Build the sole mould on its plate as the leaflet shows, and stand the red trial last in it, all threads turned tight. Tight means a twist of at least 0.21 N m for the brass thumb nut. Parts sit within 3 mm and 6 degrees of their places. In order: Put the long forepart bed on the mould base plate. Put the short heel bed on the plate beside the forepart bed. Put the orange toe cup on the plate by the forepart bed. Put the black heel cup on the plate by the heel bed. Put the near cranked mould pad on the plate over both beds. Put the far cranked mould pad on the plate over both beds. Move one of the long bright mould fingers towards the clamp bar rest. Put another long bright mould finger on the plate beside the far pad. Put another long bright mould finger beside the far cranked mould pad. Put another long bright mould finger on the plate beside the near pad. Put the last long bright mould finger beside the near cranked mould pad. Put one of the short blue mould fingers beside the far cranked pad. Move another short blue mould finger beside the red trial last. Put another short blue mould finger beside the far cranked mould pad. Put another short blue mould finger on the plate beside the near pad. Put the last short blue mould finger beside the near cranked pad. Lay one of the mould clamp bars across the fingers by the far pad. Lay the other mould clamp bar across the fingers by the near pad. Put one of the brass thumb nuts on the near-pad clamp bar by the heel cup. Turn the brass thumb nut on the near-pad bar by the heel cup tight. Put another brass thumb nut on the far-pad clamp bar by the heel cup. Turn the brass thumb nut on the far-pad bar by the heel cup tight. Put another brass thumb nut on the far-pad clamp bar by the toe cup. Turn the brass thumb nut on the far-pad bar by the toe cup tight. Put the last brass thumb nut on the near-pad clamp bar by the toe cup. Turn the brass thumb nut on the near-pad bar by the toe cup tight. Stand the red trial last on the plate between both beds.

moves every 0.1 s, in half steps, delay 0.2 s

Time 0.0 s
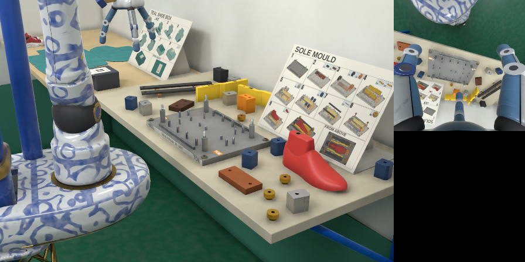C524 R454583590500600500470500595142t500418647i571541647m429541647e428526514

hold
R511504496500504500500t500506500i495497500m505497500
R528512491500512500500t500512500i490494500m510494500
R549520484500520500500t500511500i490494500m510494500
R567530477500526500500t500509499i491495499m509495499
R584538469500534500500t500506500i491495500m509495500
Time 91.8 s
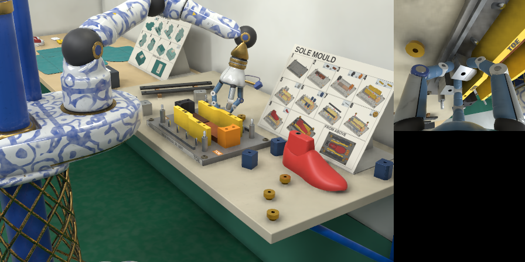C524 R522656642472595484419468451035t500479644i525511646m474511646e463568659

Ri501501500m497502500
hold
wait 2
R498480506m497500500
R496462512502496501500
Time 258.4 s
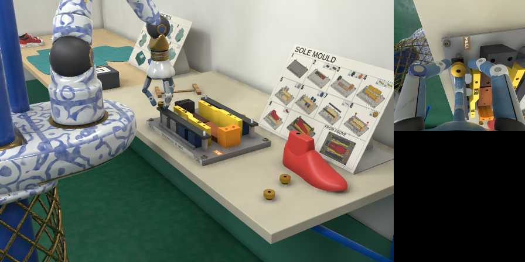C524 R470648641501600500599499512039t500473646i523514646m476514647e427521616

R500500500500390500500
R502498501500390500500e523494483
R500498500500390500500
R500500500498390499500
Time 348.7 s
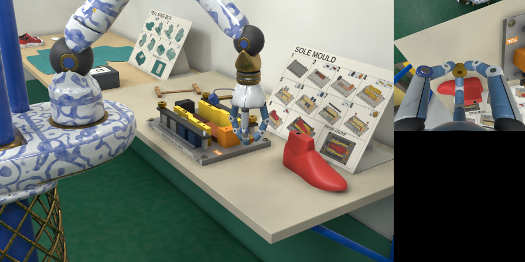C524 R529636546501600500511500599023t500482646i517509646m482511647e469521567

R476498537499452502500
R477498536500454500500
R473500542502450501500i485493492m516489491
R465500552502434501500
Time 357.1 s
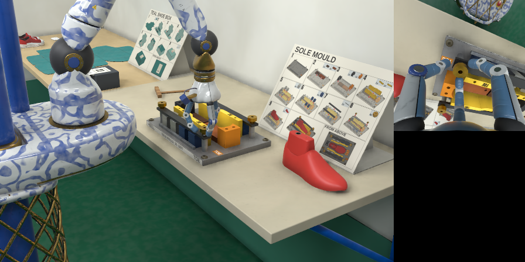C524 R504648584499600500445500583039t500472647i524514647m476514647e462516576

R500498500502386501500t500509500i492495500m507496500
R498498499502392501500t500512500i489493500m511494500
R498500499500434500500t500502499i497498499m502499499
R500500500500478500500t500503497i494497496m507497496
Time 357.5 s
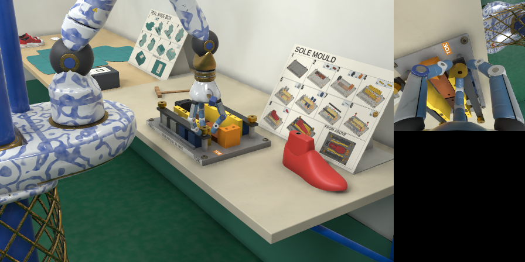C524 R504647584499600500401499511026t500480647i518510647m480511647e463516569

Rt500508495i489494493m514494492
Rt500510496i488493493m515493493
R500500500501510498500t500506498i491495496m512495495
R498500499500550500500
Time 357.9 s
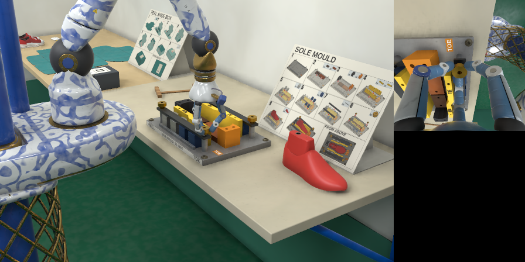C524 R504648584499600500400499501024t500481645i516510646m481510646e463516569

R498498499500594500500
R500498500500614500500t500506497i490496495m512493494
R500500500500618500500t500508497i488497495m512490494
R502500501498618499500t500509496i486496493m513489492
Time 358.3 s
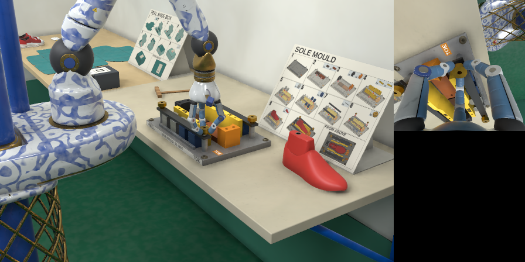C524 R504648584499600500418499557023t500481645i517507646m482512646e462516572

R502498501498618499500i485496493m514488492
R503498500500616500500
R503498500500616500500i484497493e493504538
R504498501498618499500m513488492
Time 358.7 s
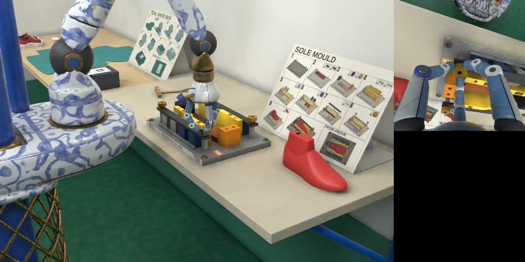C524 R504648584500600500493500600023t500482645i517507646m483512646e461516579

R504498501498618499500
R504498498500618500500
R504498498500618500500i483498493
R504498498498616499500
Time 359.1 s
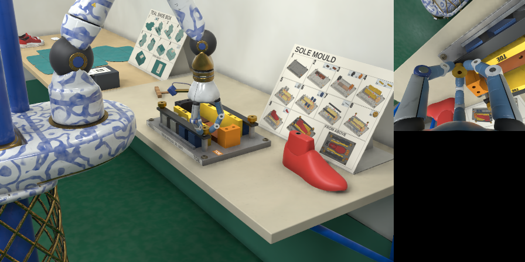C524 R504648584499600499574501567023t500481645i517507646m483511646e459517587

R505500496498614499500
R505500496500618500500t500510496i483499493m512488493e493514542
R504498495500618500500
R501498496498618499500
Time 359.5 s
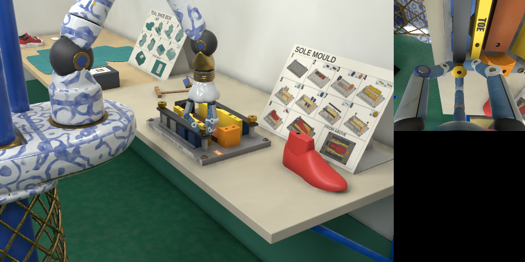C524 R504648584499600499599501485023t500480646i517507645m482510646e458519595

R501500496498616499500
R501500496497616500500
R499500494499616502500
R498500496500616500500t500511495i486499494m515490492e492524547
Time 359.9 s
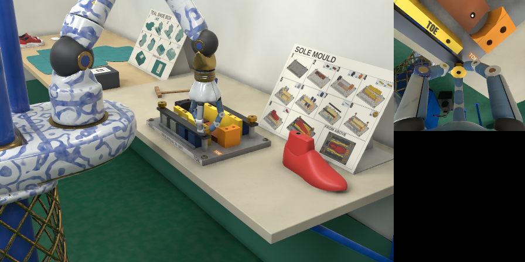C524 R504648584499600499549500413023t500480646i515508645m481509646e456523604

R498500496498616499500
R497500498497616500500
R497500498499618502500
R498500499500616500500
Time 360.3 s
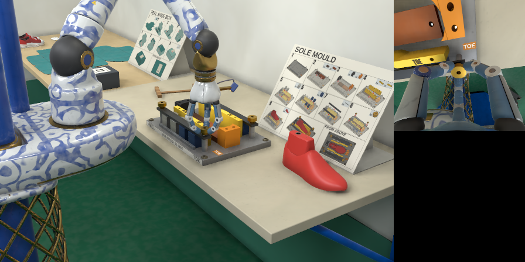C524 R504648584499600500462499407023t500481646i515509645m481509646e454529614

R498500499500608500500t500508497i490498496m512492494e491532538
R499500502500566500500t500502499i497499499m504497498
R499500502t500499500i501500500m500499500
Rt500498500m499500500
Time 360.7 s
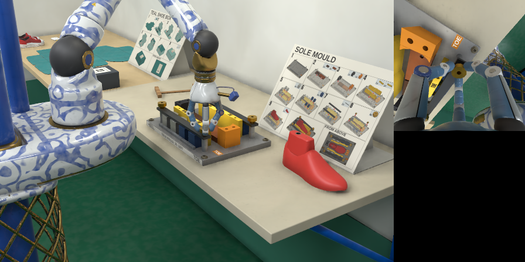C524 R504648583499600500410499456024t500481646i516509646m481510646e453535621

Rt500498500i501501500m498500500
Rt500497500m498501500
Rt500495500i505504500m496502500
Ri506504500m497502500
Rt500497501m498502500
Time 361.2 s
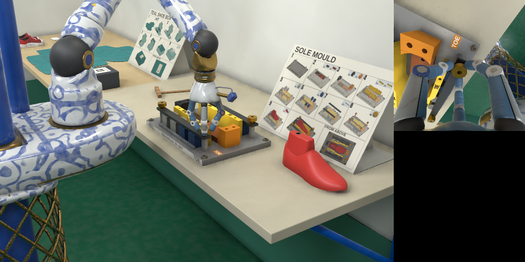C524 R504648584499600500410499457029t500477646i518510646m478511647e453535621

Rt500498501
R500498500500492500500m500501500
R500498500500452500500m500501500
R500500500500406500500
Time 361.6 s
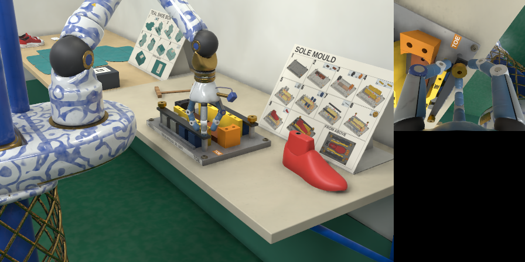C524 R504648584499600500410499456038t500473647i524514646m476513647e453534621

R500500500500386500500
R500498500500384500500
R500498500500384500500
R500498500500384500500e508476463
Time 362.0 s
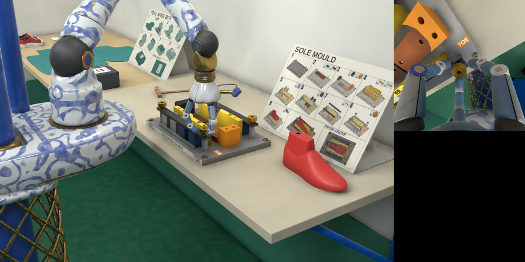C524 R504648584499600500459499409039t500473647i524514646m476514647e454528613

R498500499500384500500
R500500500502384501500
R501498498502384501500
R500498500500384500500
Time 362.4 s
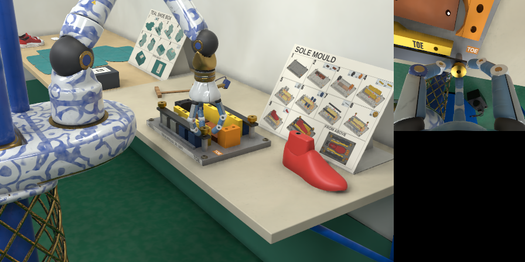C524 R504648584499600499546500411039t500473647i524514646m476514647e456523604

R500498500500384500500
R500500500500382500500e507488465
R498500499502384501500
R500498500502384501500
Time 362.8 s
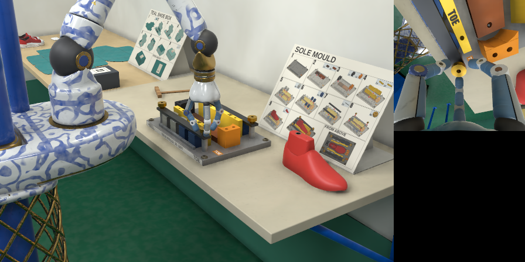C524 R504648584500600499598500480039t500473647i524514646m476514647e458519595

R501498498500384500500
R500500500500382500500
R499500502500382500500
R500498500500384500500
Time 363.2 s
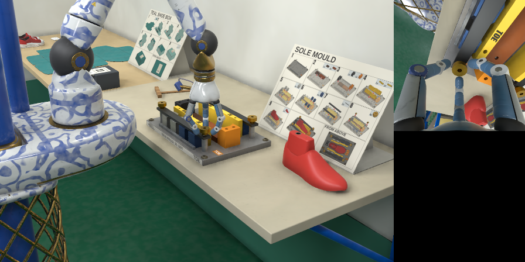C524 R504648583500600499576500565039t500473647i524514646m476514647e459517586

R498498499502384501500e506498472
R500500500502386501500
R500500500500384500500
R501500498500382500500
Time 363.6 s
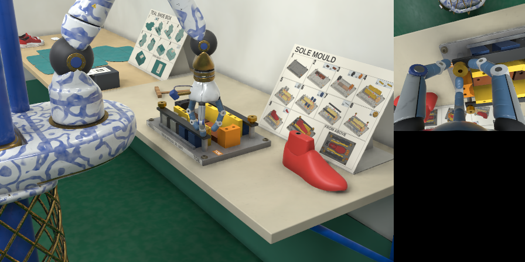C524 R504648584500600500498500600039t500473647i524514646m476514647e461516580

R500500500500384500500
R500500500500384500500t500503500i498499500m503499500
R498498499500384500500t500509500i494496500m508496500
R498498499502392501500t500512500i490494501m511494500
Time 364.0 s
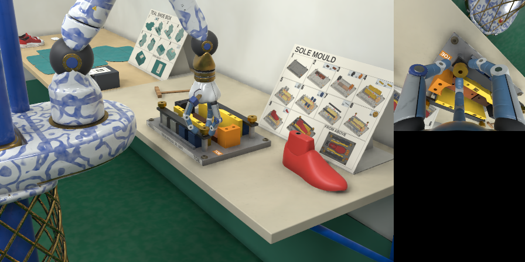C524 R504648584499600500420500560039t500473647i524514646m476514647e462516572

R500500500502432501500t500506500i490494501m509494500
Rt500501499i499500499m503499498
R498502499500498500500t500505497i495497496m510496495
Rt500511494i489494492m516494491
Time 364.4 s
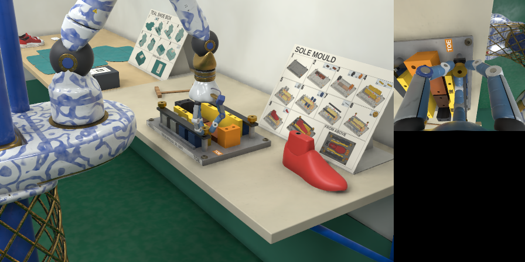C524 R504647584499600500400499501025t500481648i518510648m480510649e463516568

R500500497500510500500t500509496i490494494m515495493
R500498497500552500500t500510496i489494495m516494493
R498498499500596500500t500510496i488493494m517493492
R498498499498614499500t500512495i486492493m518491491e491498538
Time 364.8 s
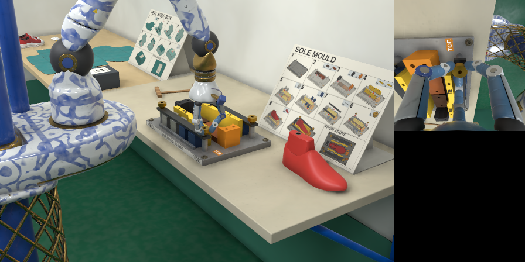C524 R504648584499600500400499509024t500482646i517510646m481510647e463516569

R498498499497618500500i485493492
R498498499500620500500
R498498499500618500500
R500498500500618500500
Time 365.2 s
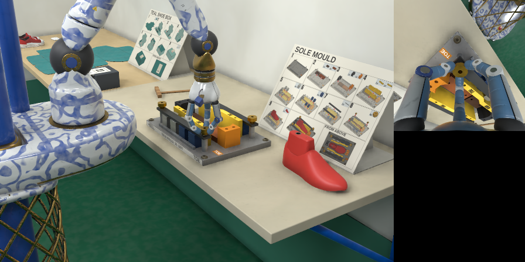C524 R504648584499600500441500581023t500482646i518509646m483511647e462516576

R500498500498616499500
R500498500498616499500e491504541
R502498501500616500500i483494491m515490491
R502498501500616500500
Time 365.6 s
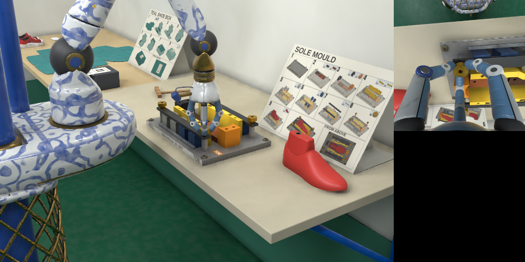C524 R504648583500600500527500596023t500482646i519509646m484511646e460516584

R502498501500616500500
R502498501500616500500
R503498500500616500500i483495492m514490492
R504498501498618499500e490514545
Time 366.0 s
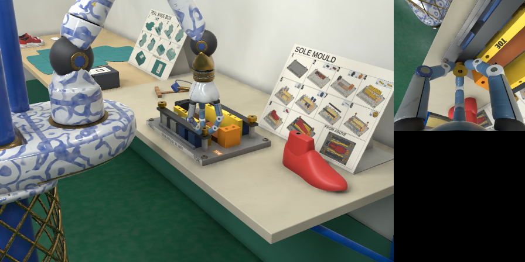C524 R504648584499600499592501539023t500482646i519509646m484510646e459518591

R504498501498616499500
R504498498498616499500
R504500498500616500500
R504500498498618499500t500513494i484496493m516493492
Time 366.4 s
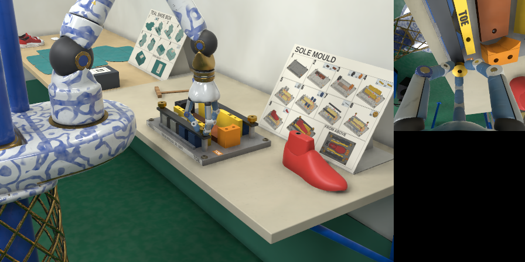C524 R504648584499600499588501453023t500481647i518509646m483509646e457521600

R504498498498618499500e489524547
R502500497498616499500
R502500497498618499500
R502500497498618499500
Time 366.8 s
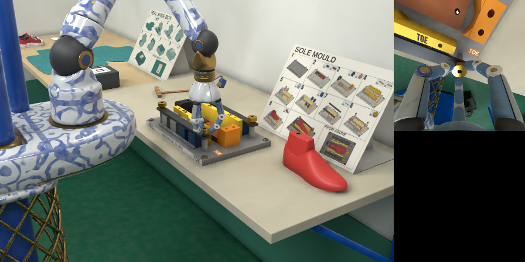C524 R504648584498600500519500402023t500481647i517510645m482509647e455526609

R501500496500618500500e493532542
R501500496500618500500
R501500496499610502500t500509495i489495495m513494493
R500500497499566502500t500503499i496498499m505498498
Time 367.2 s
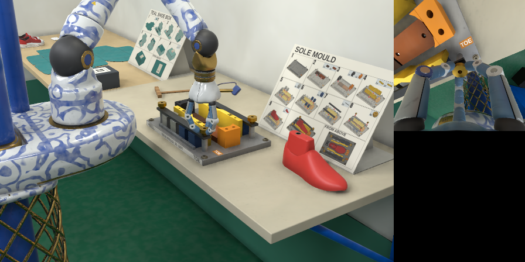C524 R504648584499600501434500425023t500482646i517510646m482510647e453532618

R500500497498522499500t500499500i501500500m500499500
Rt500498500m499500500
Rt500498500i501501500m499500500
Rt500498500i502501500m498501500
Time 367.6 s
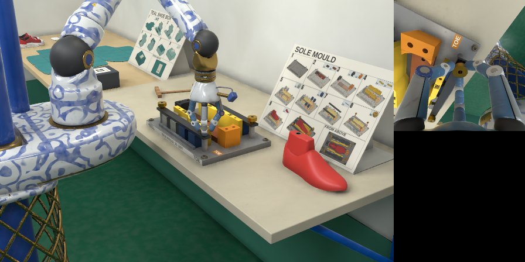C524 R504648584499600500410500457026t500481646i518511646m480511647e453535621

Rt500493500i505503500m496503499
Rm496503499
hold
Rm499501500
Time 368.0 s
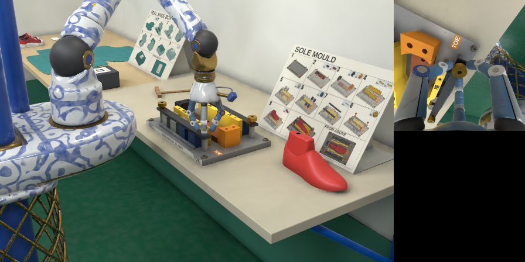C524 R504648584499600500410499457036t500474646i522513646m477513646e453535621

R500498500500492500500
R500498500502450501500
R498500499500406503500
R500500500500388500500e506474469
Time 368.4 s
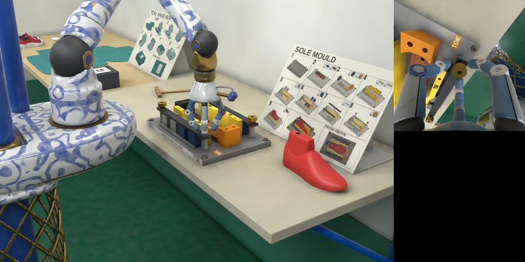C524 R504648584499600500418499443039t500473646i523514646m476514646e453533619

R500498500500384500500
R498498499500384500500
R500500500502384501500
R500500500502384501500
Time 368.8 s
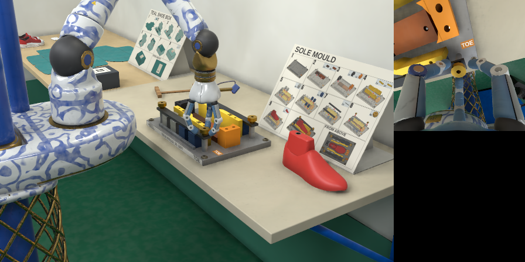C524 R504648583499600499492499400039t500473646i523514646m476514646e455527611

R500498500500384500500
R500498500500382500500
R500498500502384501500e505484464
R500498500502384501500
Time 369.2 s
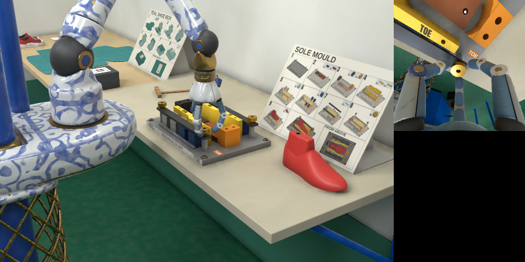C524 R504648584499600499573500431039t500473646i523514646m476514646e456522601

R500500500500384500500
R500500500500382500500
R500498500502384501500
R498498499502384501500
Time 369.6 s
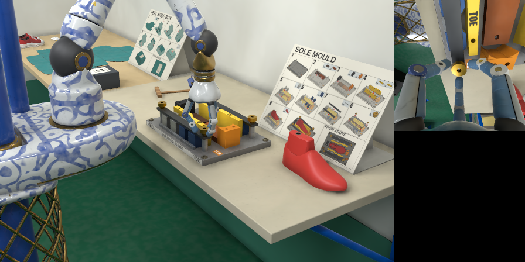C524 R504648584500600499599500515039t500473646i523514646m476514646e458519593

R500500500500384500500
R500500500500384500500
R500498500502382501500e508496471
R500498500502384501500
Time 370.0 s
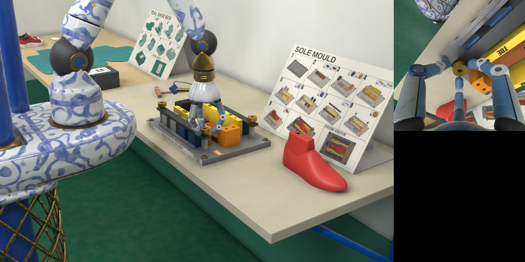C524 R504648584500600499551501586039t500473646i523514646m476514646e459517585

R500500500500384500500
R501500498500384500500
R500500500500384500500
R500500500500386500500
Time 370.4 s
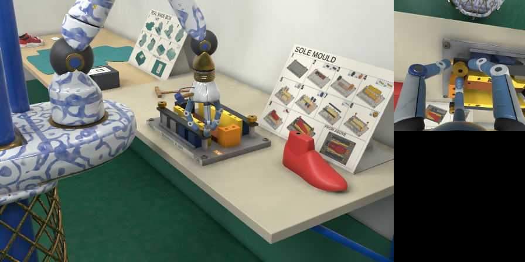C524 R504648584500600500464500593039t500473646i523514646m476514646e461516578

R498500499502386501500t500502500i499499500m502499500
R498498499502384501500t500508500i494496500m507496500
R500498500500392500500t500511500i491494500m510494500
R500500500500432500500t500511500i491494500m510494500
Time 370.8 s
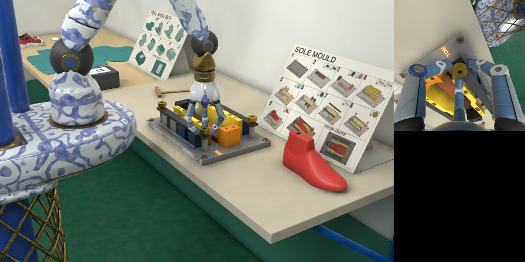C524 R504647584499600500405499531035t500475646i522513646m478513647e463516570

Rt500499499i500500499m502499498
Rt500502497i495497496m508496495
Rt500508494i489494492m515493491
Rt500510495i487493493m516492492
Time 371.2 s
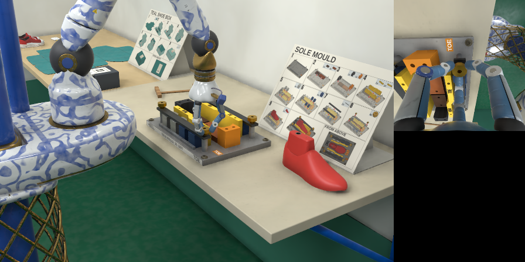C524 R504647584499600500400499501026t500480646i518510646m480510647e463516568

R501498498500500500500
R500498500500526500500t500504498i493497497m510495495e496498515
R500498500500574500500
R500498500500608500500t500505498i491496496m511494494
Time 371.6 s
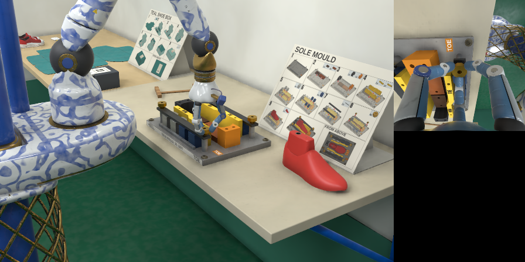C524 R504648584499600500400499509024t500482645i517509645m481510646e463516569

R500498500498616499500t500507497i489495495m512492494
R501498498498618499500t500508497i487494494m514491493
R501498498500616500500
R503498500500616500500
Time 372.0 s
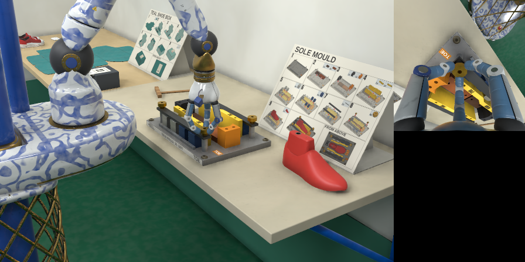C524 R504648584500600500442500581024t500482645i518509645m482511646e462516576

R503498500498618499500e492502539
R503498500498616499500i486495494m513490493
R503498500500616500500i485495493m512490493
R503498500500616500500t500508496i485496493
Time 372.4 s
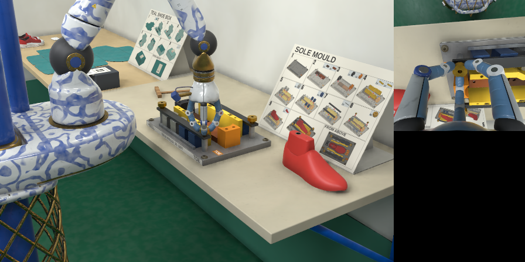C524 R504648584500600500527500596024t500482645i519509645m483511646e460516583

R503498500498618499500
R504498498498618499500e491510541
R504498498500618500500
R502498497500616500500
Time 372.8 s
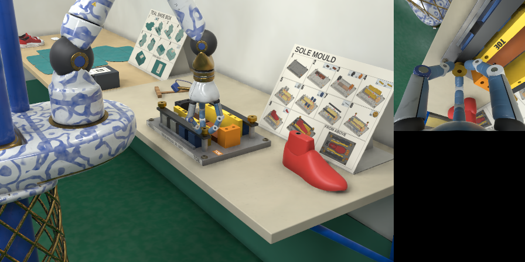C524 R504648584499600499592501539024t500481645i518509645m483510646e458518591

R502498497498616499500
R502498497498616499500
R502498497498618499500e490518545
R501498496500618500500
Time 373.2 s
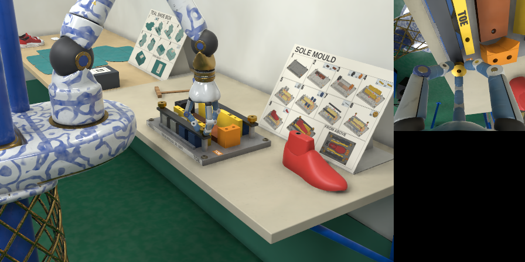C524 R504648584499600499588500453024t500480645i518509645m482509646e457521599

R500500497500616500500t500510495i487497494
R500500497498616499500
R500498497497616500500e488528549
R501498498499616502500
